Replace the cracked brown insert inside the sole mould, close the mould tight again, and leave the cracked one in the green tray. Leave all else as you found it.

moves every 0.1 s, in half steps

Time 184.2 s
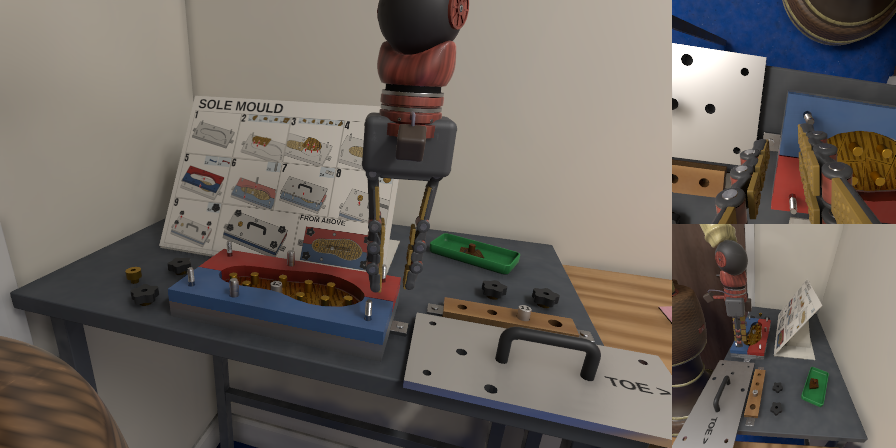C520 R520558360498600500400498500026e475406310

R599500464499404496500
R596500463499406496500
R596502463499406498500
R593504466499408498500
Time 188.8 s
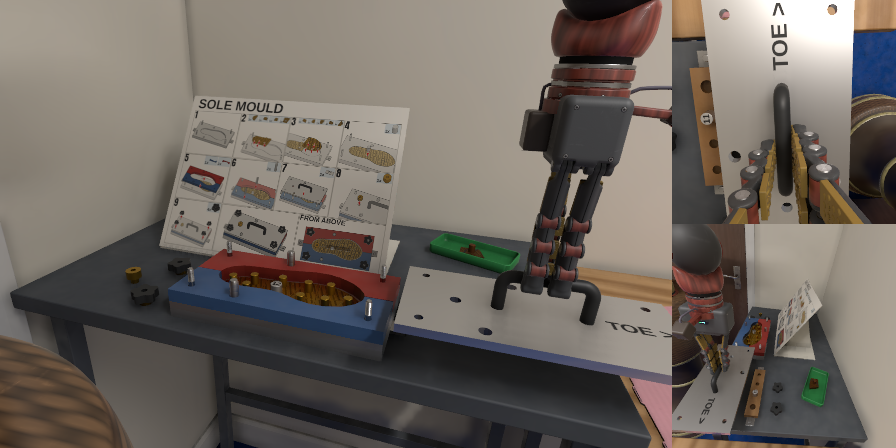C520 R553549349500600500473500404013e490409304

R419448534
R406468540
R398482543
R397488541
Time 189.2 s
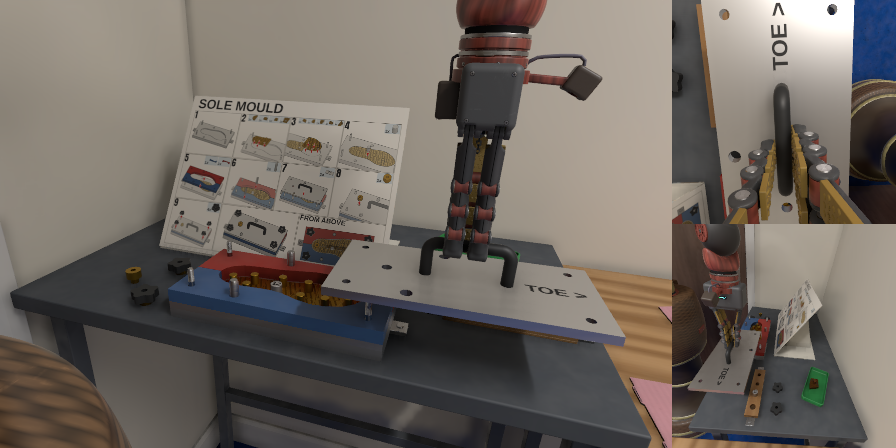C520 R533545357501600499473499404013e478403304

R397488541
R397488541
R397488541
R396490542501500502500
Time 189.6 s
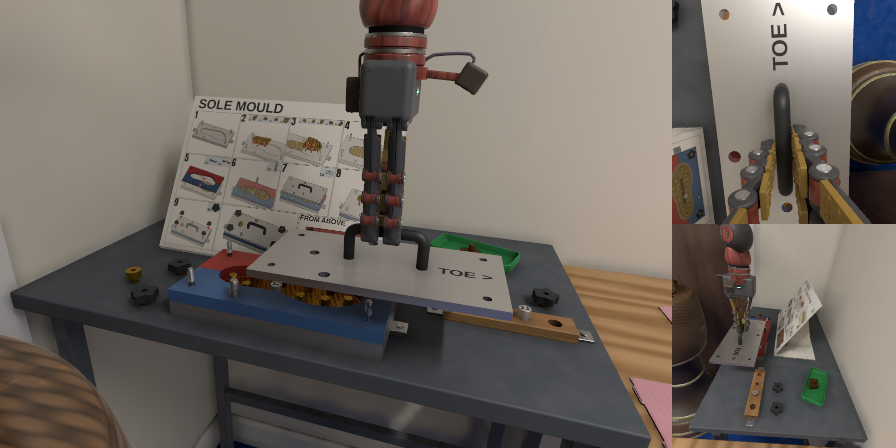C520 R511545366501600499473499404013e467400306

R397490544
R398490543
R407492537
R419496534
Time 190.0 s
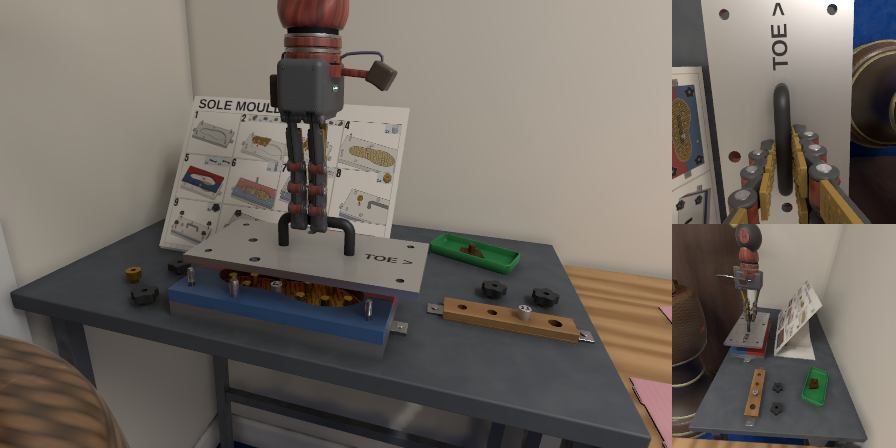C520 R490545374501600499472499404013e459399308

R445506523
R472510512
R491506504
hold
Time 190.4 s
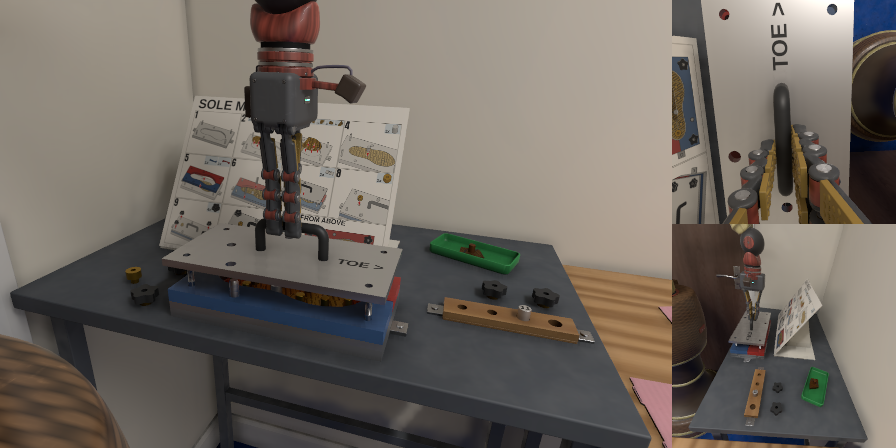C520 R484548377500600499473499404013e456400311

hold
hold
hold
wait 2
R502490499
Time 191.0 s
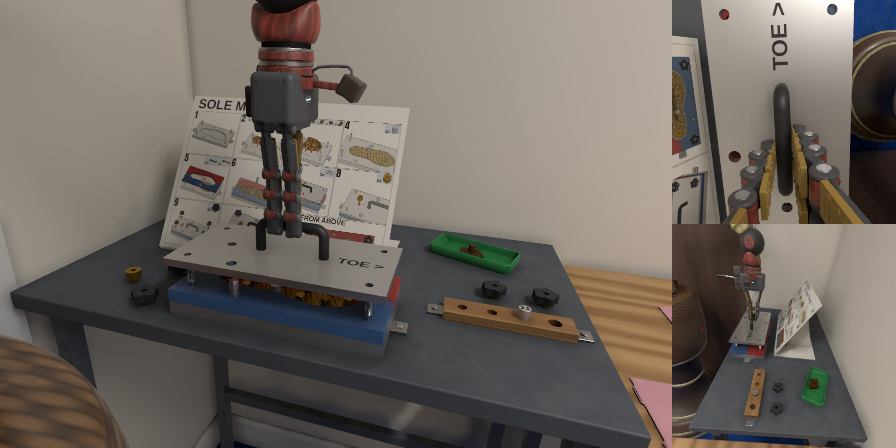C520 R484548377500600499473500404013e456401311

hold
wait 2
R501492497
R501494497
R501496497
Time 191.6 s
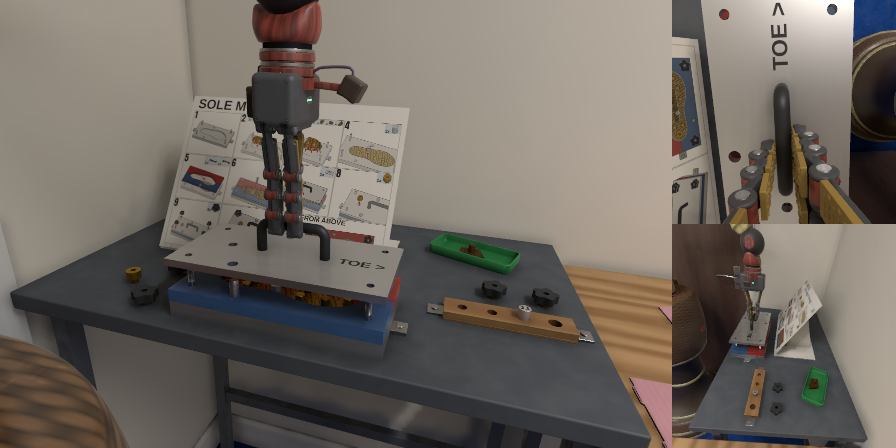C520 R484549377500600500473500404013e457401312

R499500498
R499502498
R499502498
R501502497
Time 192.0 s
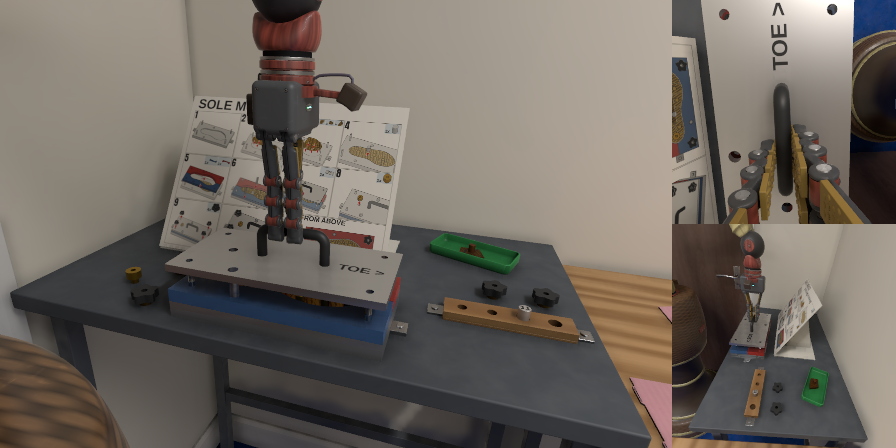C520 R484551377500600500473500404013e457402313

R499502496
R501502497
R499500498
R499500498
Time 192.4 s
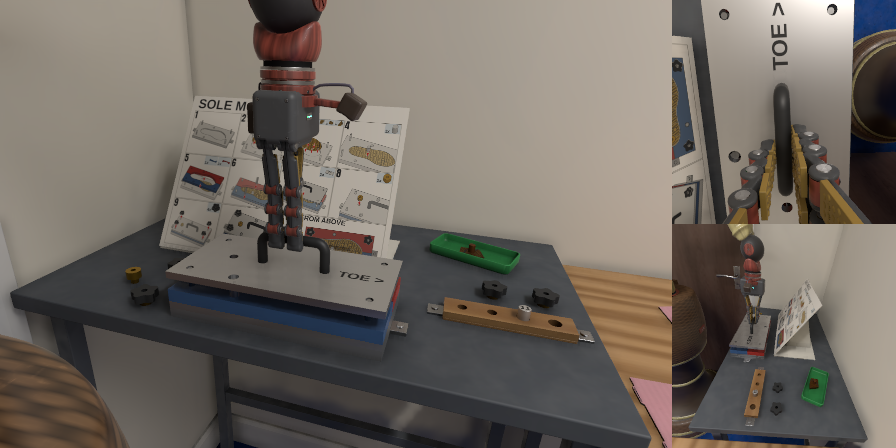C520 R484553377500600500473500404013e458403314

R499502498
R501500497
R501496497
hold
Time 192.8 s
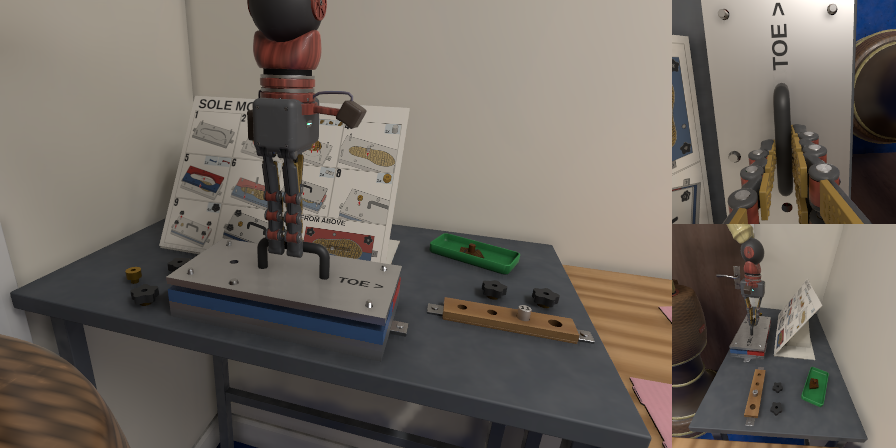C520 R484555377500600500473500404013e458404315

hold
hold
R499492498502500499500
R500494500
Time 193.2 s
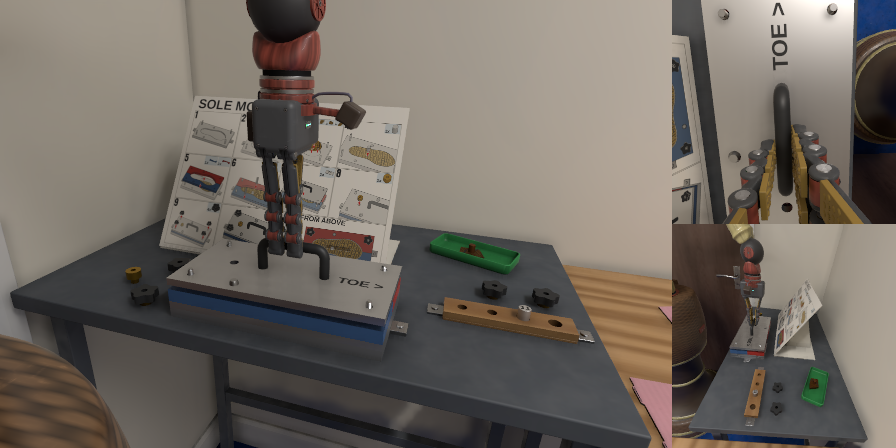C520 R484555377500600500472500404013e458404315

hold
R501494497
R501498497
R501500497
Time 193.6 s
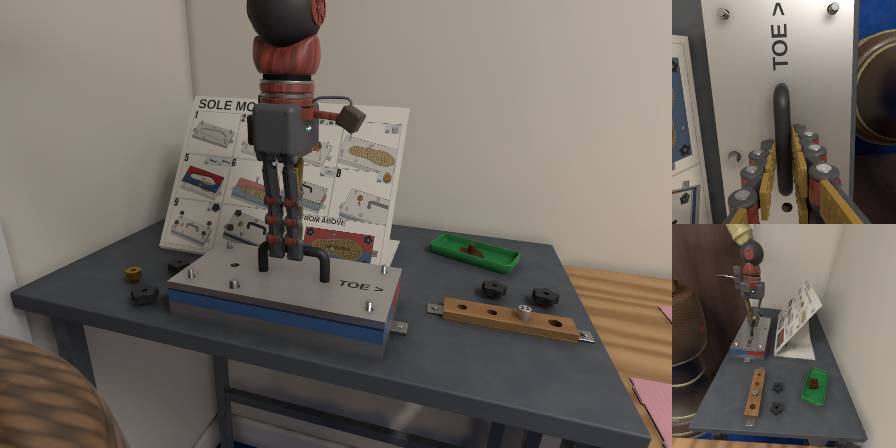C520 R484557377500600500473500404013e459404316

R499502498
R499500498
hold
hold
R499490498
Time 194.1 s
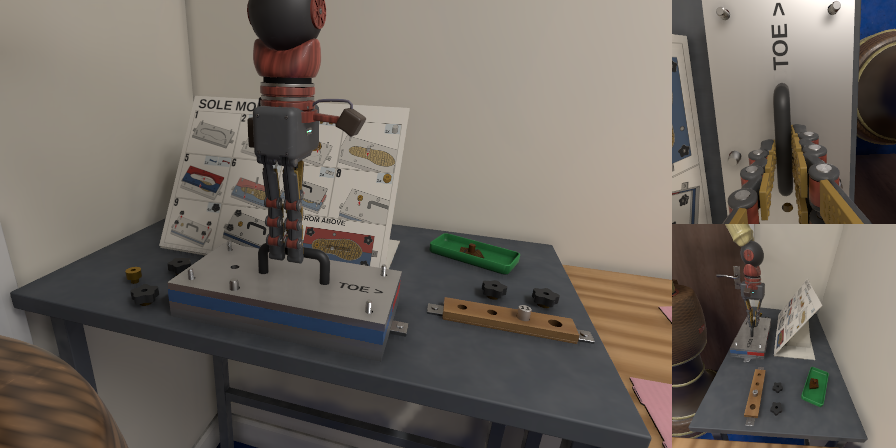C520 R484557377500600500473500404013e459405317

hold
hold
hold
R501498497500500500513
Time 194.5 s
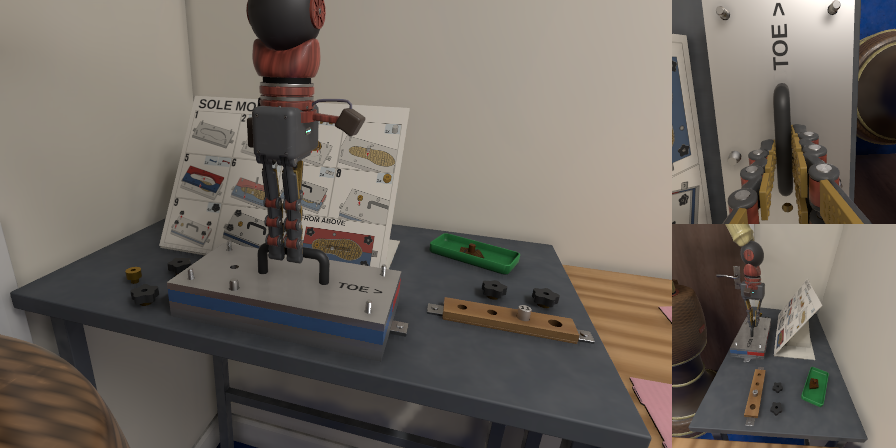C520 R484557377500600500473500404013e459405317

R501502497
hold
R501504497
hold
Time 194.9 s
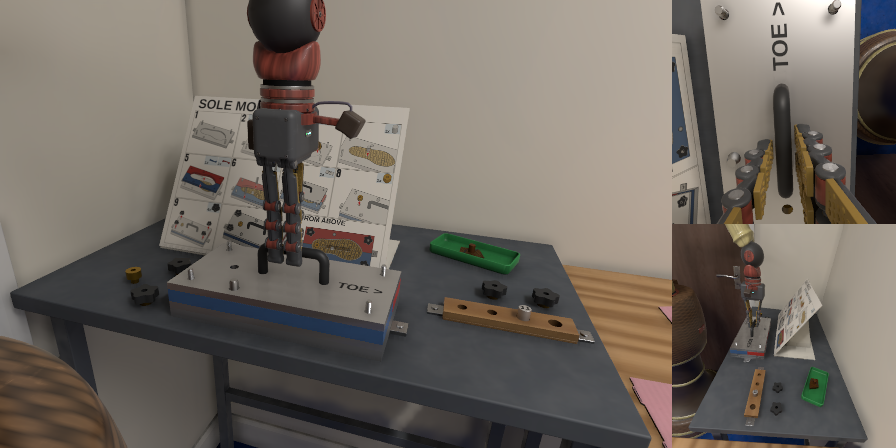C520 R484558377500600500472500404024e459405317

hold
hold
hold
hold
hold
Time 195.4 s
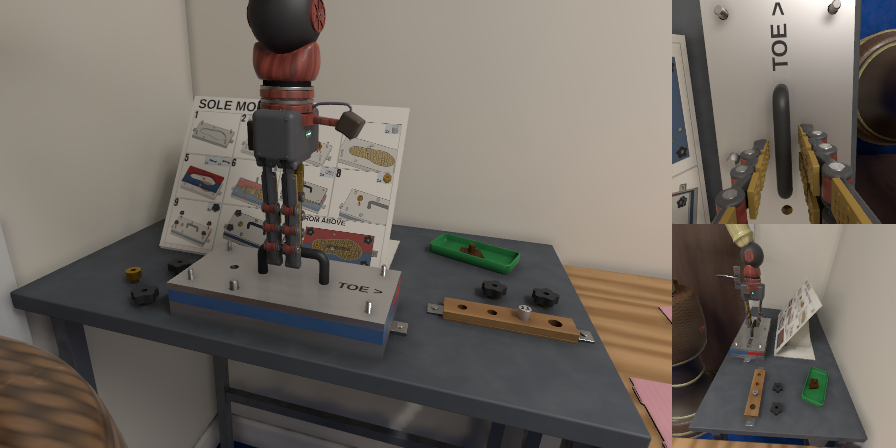C520 R484558377500600500472500404026e459405317

R499478498
R499458498500500500506
R494450499
R484460499
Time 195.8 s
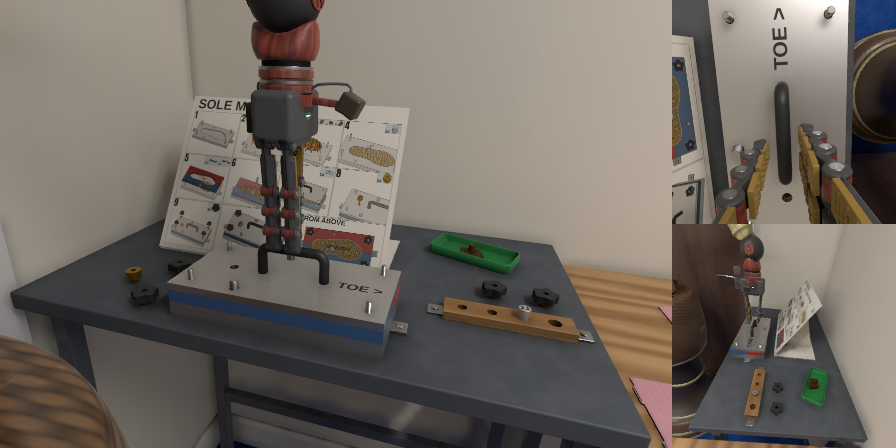C520 R484553377500600500472500404026e457402313

R458472509
R430486519
R409498523
R402508523501500502500
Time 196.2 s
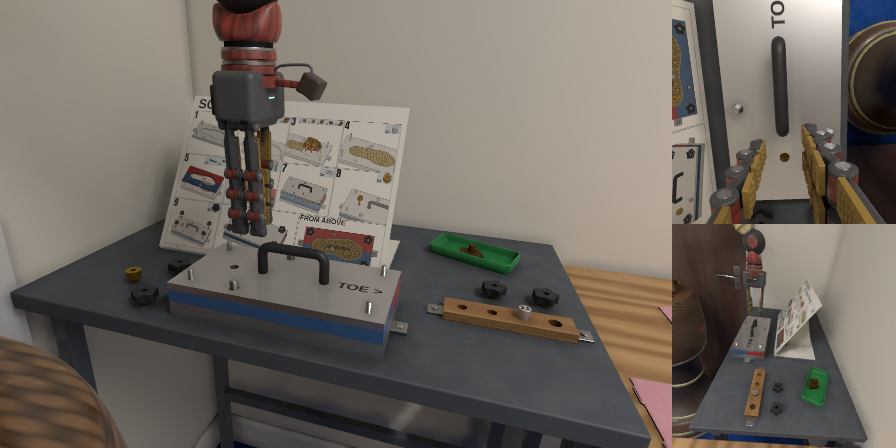C520 R471549381501600500472500404032e451400313

R401518522
R404526522
R407532523
R408538524
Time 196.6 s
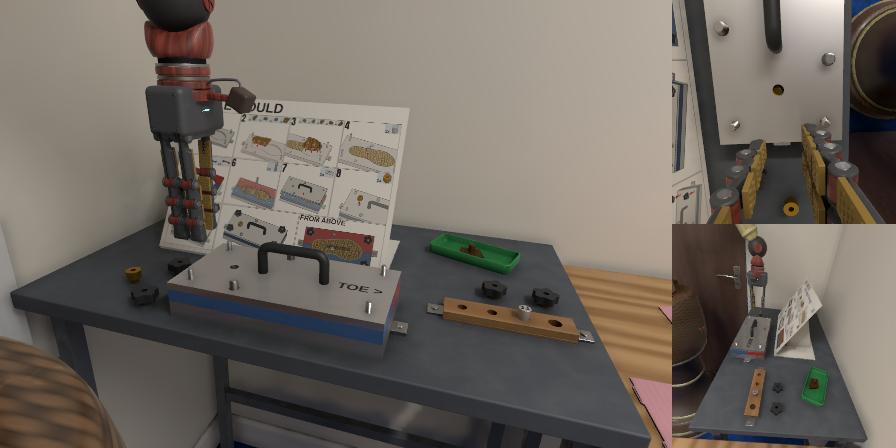C520 R449554386501600500472500404032e443403319

R409542523
R410542520
R418536518
R431530516
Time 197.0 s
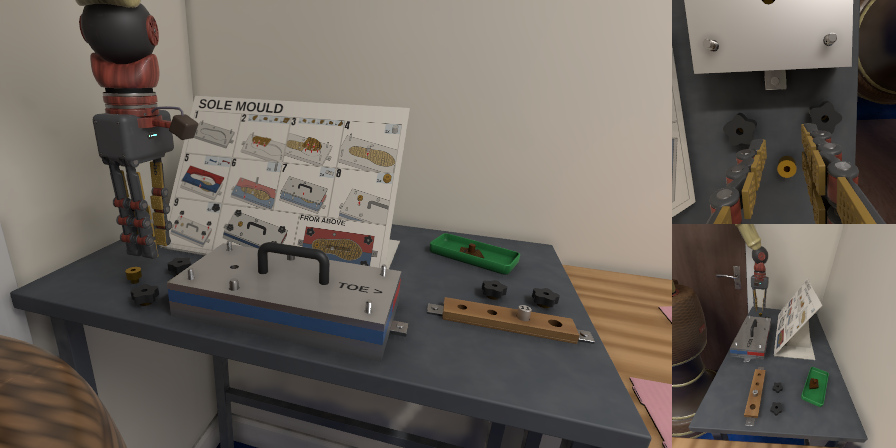C520 R430563391501600500472500404032e434409327

R450522512
R468514507
R485506503
hold
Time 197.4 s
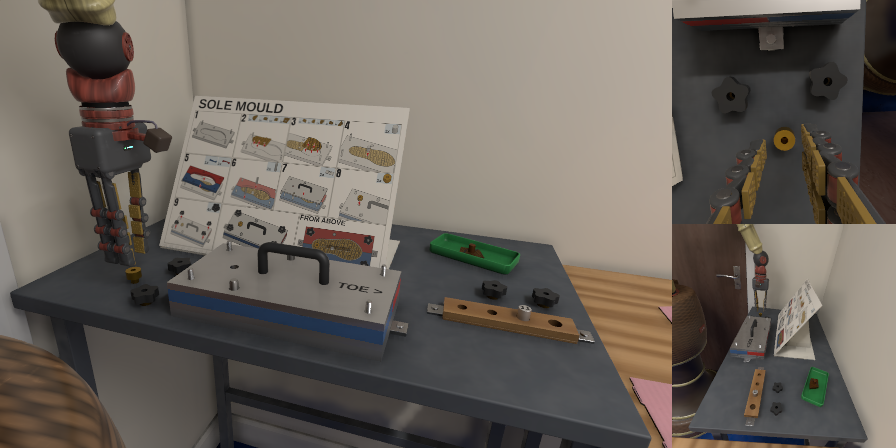C520 R422567393501600500472500404032e430412331

hold
hold
hold
R501510497
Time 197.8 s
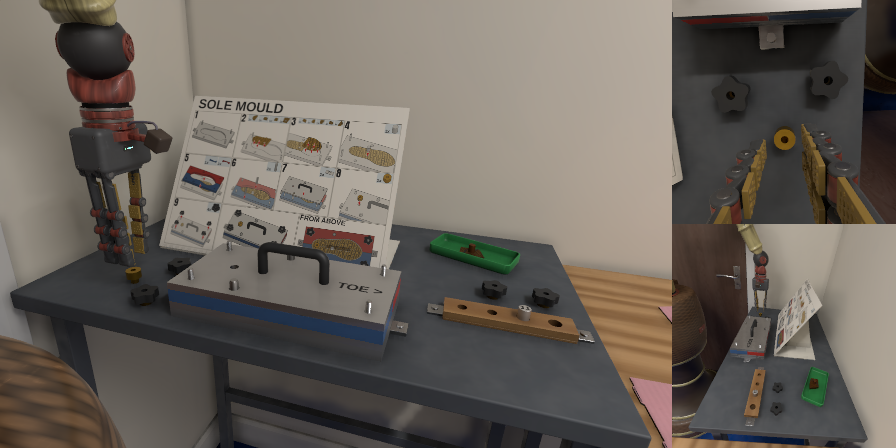C520 R422567393500600500472500404032e430412331

R501524497
R501528497
R502520499
R501514497
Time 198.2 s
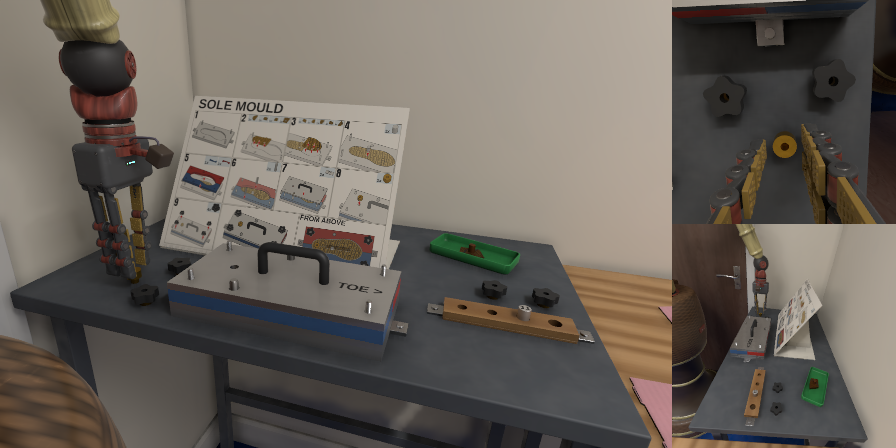C520 R422573393500600500472500404032e429416334

R501510497
R501504497
hold
R501496497500500500484
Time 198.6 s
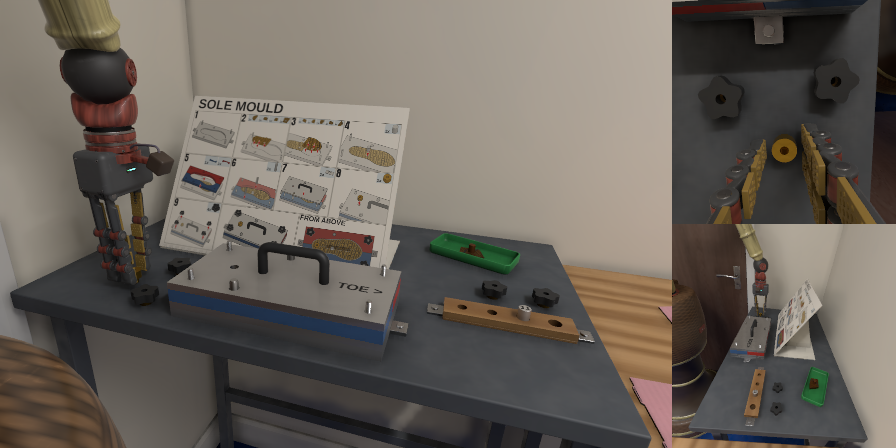C520 R422575393500600500472500404032e429417335

hold
hold
hold
R503498498
